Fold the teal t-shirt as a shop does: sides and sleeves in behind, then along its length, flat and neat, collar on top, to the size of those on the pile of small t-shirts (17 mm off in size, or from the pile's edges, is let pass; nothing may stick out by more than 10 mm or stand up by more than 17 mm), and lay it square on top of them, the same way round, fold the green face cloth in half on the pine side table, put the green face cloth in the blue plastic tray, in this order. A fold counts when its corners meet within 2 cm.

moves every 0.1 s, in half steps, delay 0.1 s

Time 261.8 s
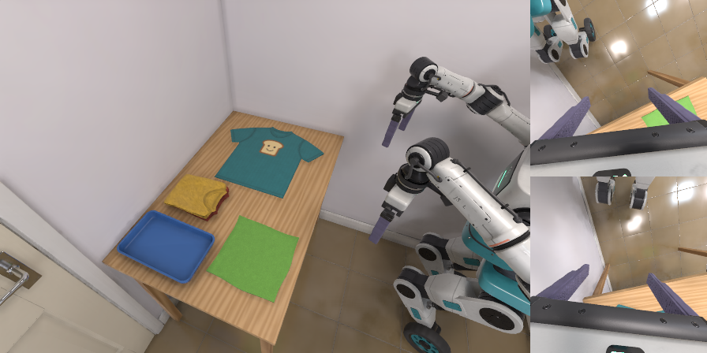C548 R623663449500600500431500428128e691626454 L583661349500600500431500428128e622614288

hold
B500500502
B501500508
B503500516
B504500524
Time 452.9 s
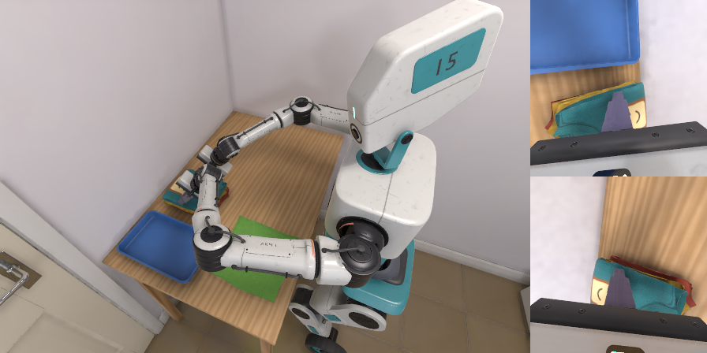C548 R427705438442578521574562473000e532637457 L414705405442578522426438527000e469635319

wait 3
R500488500 L500486500
R500472500 L500468500
R500464500 L500462500
R503466500 L501466499499500499500
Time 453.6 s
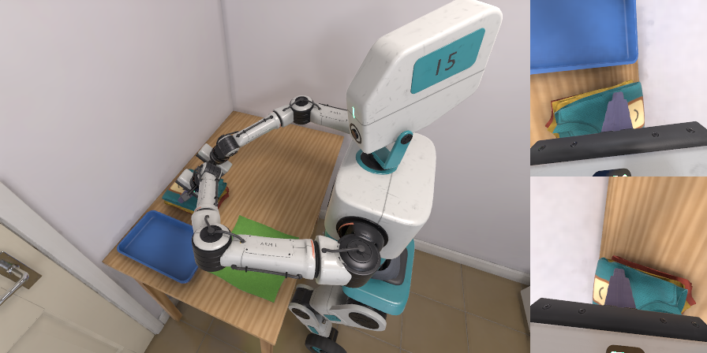C548 R427702438442579521574562473000e532636457 L415702405442579522426438527000e469634319

R511478497499500496500 L510478496497500494500
R523490492497500491500e504480504 L523490492497500491500
R530496491497500489500 L531498489496500490500e500488494
R533500491497500489500 L533502488496500490500e500486494
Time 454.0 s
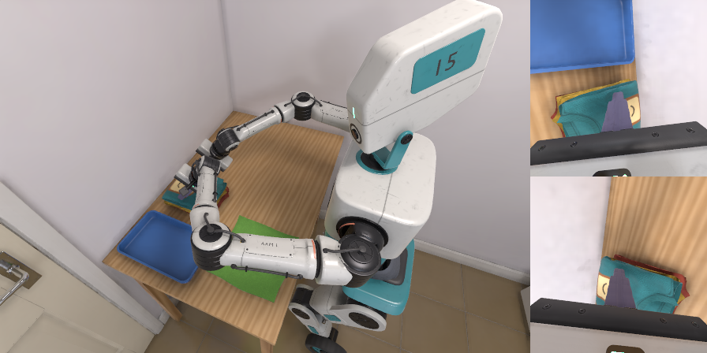C548 R429697437445581520576559472000e533632458 L417697404445581521424441528000e469631317

R527516491497500491500 L527514491497500491500
R520532492497500494500 L520532492497500494500
R513532493 L511532495
R510524496499500499500 L507522496
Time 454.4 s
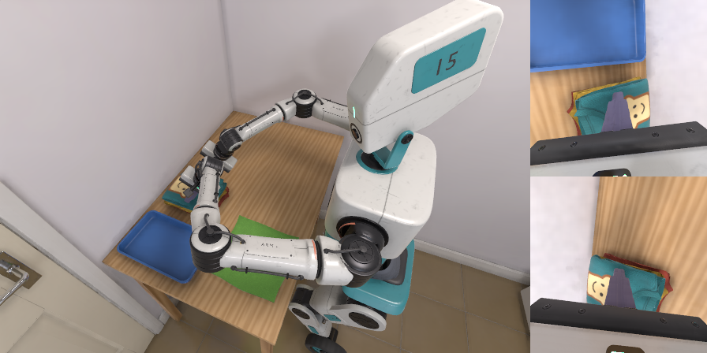C548 R435700435450584519579554471000e533631460 L423700402450584519421447530000e469630316

R506516497 L506516497
R504512499 L506514497
R504512499 L504512499
R503510500 L501508499
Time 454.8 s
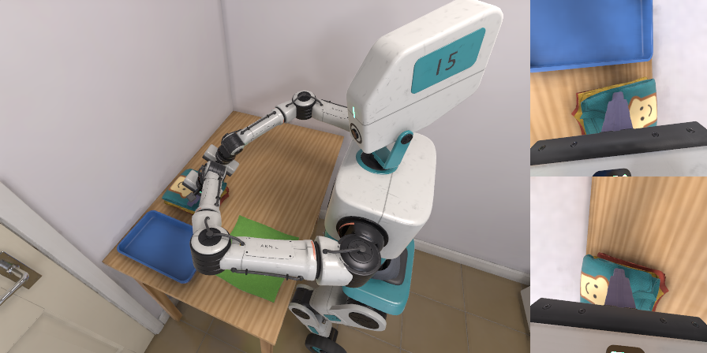C548 R437704434450585518580553471000e534633460 L425704401450585519421447530000e469632316

R503506500 L501506499
hold
hold
hold
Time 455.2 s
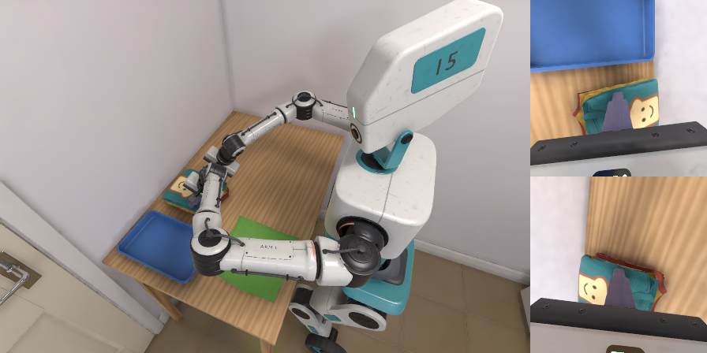C548 R437705434450585518579553471000e534634461 L425705401450584519421446530000e469633316

R500486500 L500484500
R500468500 L500468500
R501460499 L501460501
R503464497 L504466499500500497500
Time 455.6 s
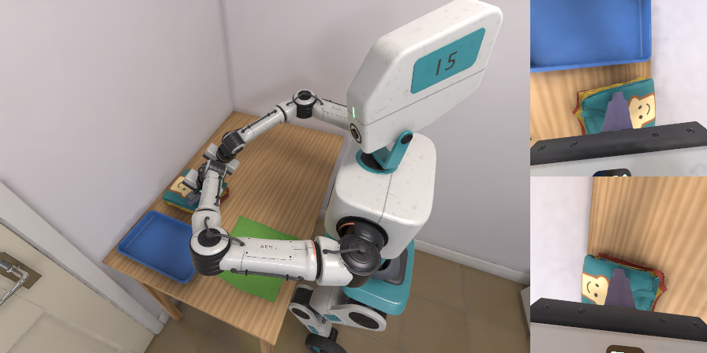C548 R437701434450585518580553471000e534632461 L425701401450585519421447530000e469632315

R510480496497500494500 L511480495499500493500
R519492493496500490500 L517490492496500490500
R526498492496500487500 L526498492495500489500e501488501
R529502489496500487500 L529502489495500489500e501488501
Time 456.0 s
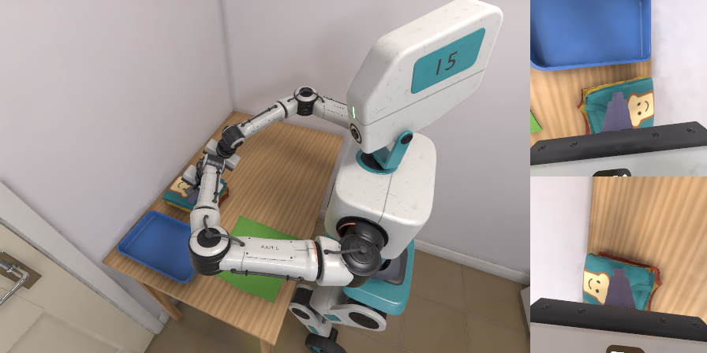C548 R441697433454587517582548470000e535630461 L428697400455588517418452531000e469629314

R524516491496500487500 L524518491495500489500
R516530493496500490500 L516530493496500490500
R510532496 L513532496
R510522496 L510522496
